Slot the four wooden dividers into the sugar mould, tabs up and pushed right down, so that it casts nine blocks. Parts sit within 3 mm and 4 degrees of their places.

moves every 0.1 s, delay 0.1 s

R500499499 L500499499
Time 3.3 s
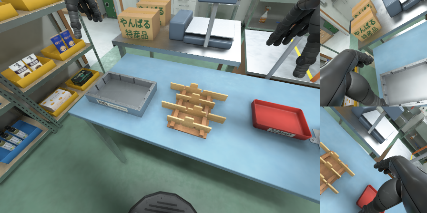C551 R563536313500600500514500599096t515488623i521606624m504606625r487607622l472604602e623520252 L450533352500600500486500401096t515512623i521394624m504394625r487393622l472396602e392528291

B505502500
B516506500
B530510500
B540514500
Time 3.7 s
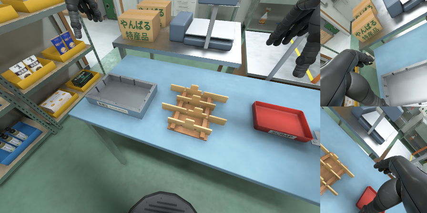C551 R564535313500600501514500599096t515488623i521606624m504606625r487607622l472604602e622520254 L450533353500600501486501401096t515512623i521394624m504394625r487393622l472396602e392529293

B541515500
B536513500
B523508500
hold
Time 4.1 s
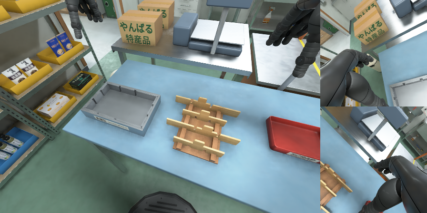C552 R563536312500600499514501599096t515488623i521606624m504606625r487607622l472604602e623519249 L450534351501600499486499401096t515512623i521394624m504394625r487393622l472396602e392528288

hold
hold
hold
hold
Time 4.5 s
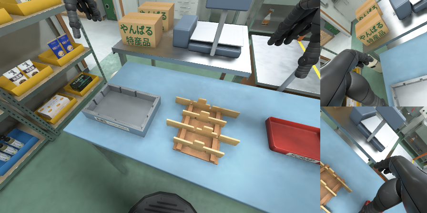C551 R563535313500600500514500599096t515488623i521606624m504606625r487607622l472604602e623520253 L450533352500600500486500401096t515512623i521394624m504394625r487393622l472396602e392529292

hold
hold
hold
hold
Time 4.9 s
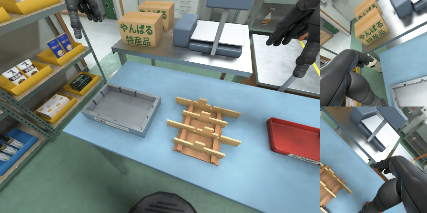C551 R563536313500600500514500599096t515488623i521606624m504606625r487607622l472604602e623520252 L450533352500600500486500401096t515512623i521394624m504394625r487393622l472396602e392528290

hold
R507500497 L504502499t500497501i500503501m500504500r500504500l500503502
R517499494 L510505498500501500500t500491501i500509501m500509500r500510500l500507504
R532499488 L520510495t500488501i500511501m500512500r500512500l500509504
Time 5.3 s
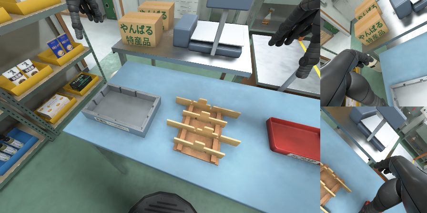C551 R566536312500600500514500599096t515488623i521606624m504606625r487607622l472604602e624520251 L451534352500600500486500401096t515511624i521396625m504396625r488396622l472397603e392528291

R546499483 L529514492500502500500t500488500i500512500m500512500r500512500l501509504
R555499479 L536518491500503500500t500489500i500511500m500512500r500512500l501508503
R559499478 L540521491500503500500t500488500i500511500m500512500r500512500l500509502
R560499478 L541523491500503500500t500486500i500511500m500512500r500512500l500512501
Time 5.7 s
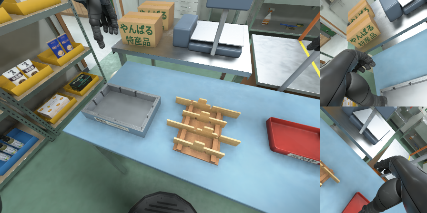C551 R589536304500600500514500599096t515488623i521606624m504606625r487607622l472604602e633531234 L466543349500600500482500402065t515493624i521414626m504413625r488414622l473410609e397531296

R559499479 L541523491500503500500t500488500i500511500m500512500r500512500l500514501e518502513
R555499480 L541522490500503500500t500490500i500512500m500512500r500512500l500513500
R549499481 L540522490500503500500t500491500i500512500m500512500r500512500l500512500
R535499486 L540523491500503499500t500491500i500512500m500511500r500511500l500510500
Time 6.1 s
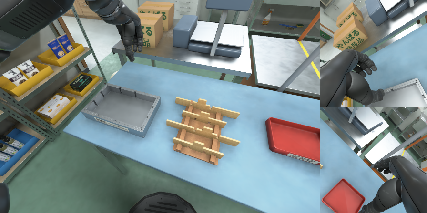C551 R614536295499600500514500599096t515488623i521606624m504606625r487607622l472604602e636540219 L484554345500600500478500403036t515480624i521428626m504429625r488429622l472427609e407532303

R520498492 L539523491500503499500t500491500i500506500m500505500r500505500l500505500
R508498497 L539523491500503500500t500497500i500504500m500504500r500503500l500503500
L539522491500503500500t500496500e530503512
L540522491t500497499i500504499e531503511
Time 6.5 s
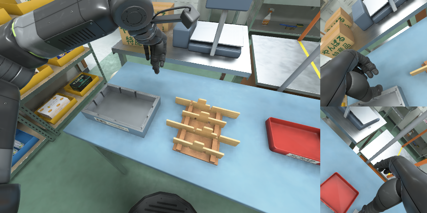C551 R620536293500600500514500599096t515488623i521606624m504606625r487607622l472604602e636541217 L503564342500600499473499404022t515473625i521435626m504435625r488435622l472433609e419535309

L539521491501502499500t500498500i500501500r500501500e533506510
L540522490501503499500t500499500e534509509
L540522491500503500500e536510508
L539523491500503500500e536509506
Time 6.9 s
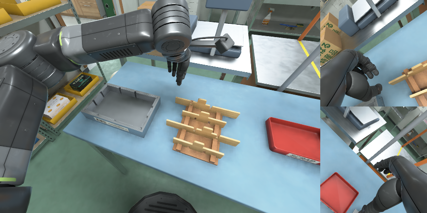C551 R619536293500600500514500599096t515488623i521606624m504606625r487607622l472604602e636541217 L521574338500600500470500405019t515470624i521436626m504436625r488436622l472433609e434538313

L538523491500503500500
L535519492501503499500
L530516492
L521511494500502499500
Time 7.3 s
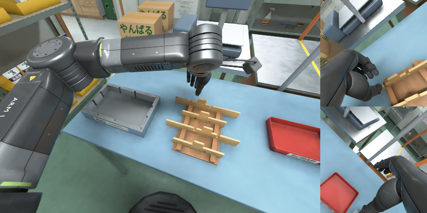C551 R619536293500600500514500599096t515488623i521606624m504606625r487607622l472604602e636541217 L536583334500600500466500406019t515470624i521436626m504436625r488436622l472433609e448542314

L512506496
L504503498
L500500499
hold
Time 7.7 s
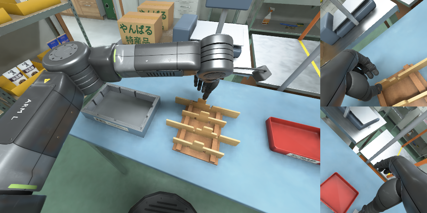C551 R619536293500600500514500599096t515488623i521606624m504606625r487607622l472604602e636541217 L540585334500600500465500406019t515470624i521436626m504436625r488436622l472433609e451543313

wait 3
R498498498 L498498499
L498497499
hold
R499498499
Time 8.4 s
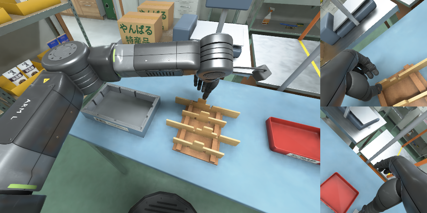C551 R619536293500600500514500599096t515488623i521606624m504606625r487607622l472604602e636541217 L540585334500600500465500406019t515470624i521436626m504436625r488436622l472433609e451543314

hold
L498500499
L498504500
L499509500
L499516500
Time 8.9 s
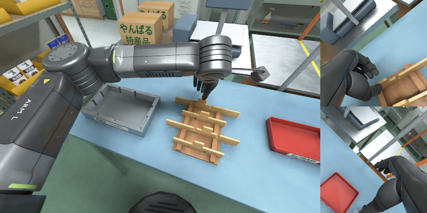C551 R619535293500600500514500599096t515488623i521606624m504606625r487607622l472604602e636541217 L539587334500600500465500406019t515470624i521436626m504436625r488436622l472433609e451544314

L499521500501500501500t500497500i500504500m500503500r500503500l500503500e502508500
L499518500t500495500i500506500m500505500r500505500l500505500
L499512500i500506500m500505500r500505500l500505500
L499506499t500495500i500507500m500505500r500505500l500505500
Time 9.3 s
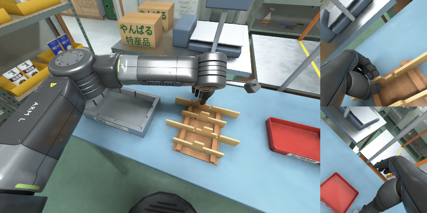C551 R619536293500600500514500599096t515488623i521606624m504606625r487607622l472604602e636541217 L540595334499600500465500406012t515467624i521441626m504440626r488439622l472437609e451547314

Lt500496500i500506500m500505500r500505500l500505500
Lt500496500i500507500m500506500r500505500l500505500
Lt499500500i500503499m500506500r500505500l500505500
Lt500497499i500504499m500501499r500507500l500507500
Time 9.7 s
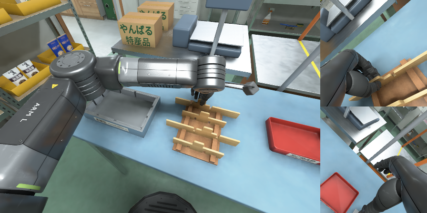C551 R619536293500600500514500599096t515488623i521606624m504606625r487607622l472604602e636541217 L540596334499600500465500406004t515465625i521447626m504446626r488446622l472444609e451548314

L499498499t501491497i500505498r500506500l500506500
L499494500t501486496i499506498m500500499
L499488500i499507497m500502499
L499478499i499508497m500503499r500501500l501501500
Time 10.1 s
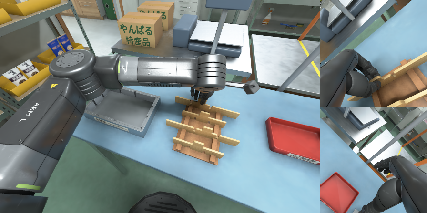C551 R619536293500600500514500599096t515488623i521606624m504606625r487607622l472604602e636541217 L540594334499600500465500406002t515463624i521446626m504445625r488452622l472450609e451548314

L499470499i499509497
L499467499
L499469499e502482498
L499476499e502485498
